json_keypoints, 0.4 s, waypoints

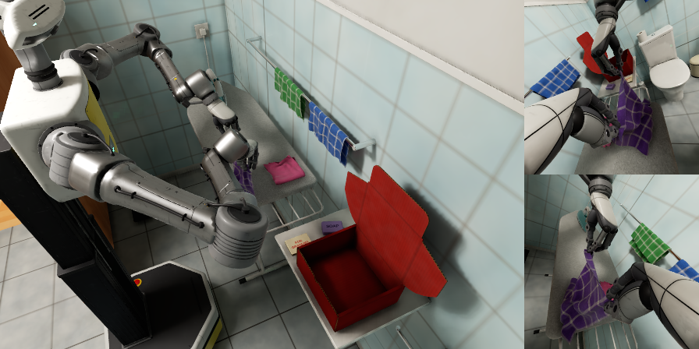R 516 -75 223, 4 5 -100, 62 78 7, 0, tips 18 48 133, 25 60 136, 7 58 135, -11 54 131. L 512 117 211, 3 -6 -100, -48 87 -7, 0, tips 19 -51 132, 26 -61 136, 6 -56 133, -11 -55 131. Base. Camera 283 -881 999, 24 67 -70, 92 -39 -6
{"right": {"points": [510.9, -81.2, 342.9, 509.5, -82.7, 222.5, 521.9, -67.1, 223.8], "thumb": [18.3, 48.0, 132.7], "index": [25.1, 59.6, 135.5], "middle": [6.5, 58.5, 134.7], "ring": [-11.1, 54.5, 131.5]}, "left": {"points": [508.3, 124.1, 330.3, 507.2, 125.5, 209.9, 516.8, 108.0, 211.3], "thumb": [18.9, -51.2, 131.7], "index": [26.3, -60.8, 135.8], "middle": [5.7, -56.2, 132.6], "ring": [-11.1, -55.3, 131.0]}, "base": [0.0, 0.0, 0.000]}

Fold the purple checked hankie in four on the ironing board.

{"right": {"points": [534.9, -80.3, 317.8, 533.7, -81.5, 197.4, 547.6, -67.2, 198.8], "thumb": [19.2, 63.8, 125.6], "index": [22.6, 47.2, 130.5], "middle": [6.3, 53.6, 132.5]}, "left": {"points": [535.0, 124.6, 305.0, 534.0, 125.3, 184.6, 544.6, 108.4, 186.1], "thumb": [19.8, -63.5, 125.5], "index": [23.1, -48.0, 130.8], "middle": [5.7, -55.9, 132.9]}}
